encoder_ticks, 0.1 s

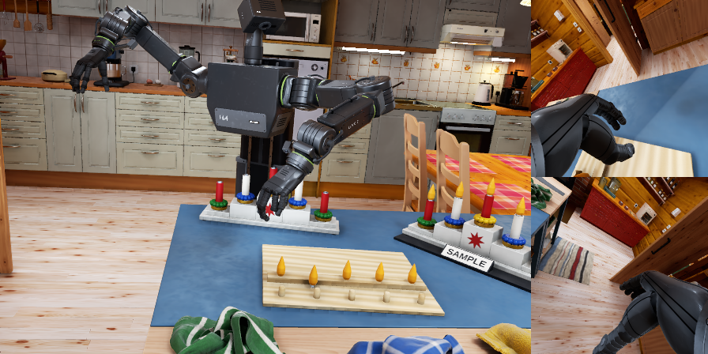R joints -14 128 27 114 101 -54 46, 493 -282 336, 0 0 -100, 100 0 0, 81, tips 13 -10 103, 18 89 104, 3 90 105, -11 90 102, -24 88 86. L joints 105 61 -122 84 111 -37 -7, 590 336 118, -6 -10 -99, -93 38 2, 29, tips 13 -19 104, 20 -60 105, 5 -60 105, -8 -34 56, -17 -33 50. Torso joints 709. Base. Camera 1519 724 480, -88 -39 -26, -42 91 7
1888,3501,2350,3350,3197,1436,2566,81,13,-10,103,18,89,104,3,90,105,-11,90,102,-24,88,86,3244,2739,660,3002,3307,1630,1966,29,13,-19,104,20,-60,105,5,-60,105,-8,-34,56,-17,-33,50,709,0,0,2048

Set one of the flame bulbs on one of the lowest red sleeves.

1888,3501,2350,3349,3197,1436,2565,81,13,-10,103,18,89,104,3,90,105,-11,90,102,-24,88,86,3220,2656,621,2891,3118,1678,2278,29,13,-18,104,20,-61,105,5,-61,105,-8,-34,56,-17,-33,50,709,0,0,2048
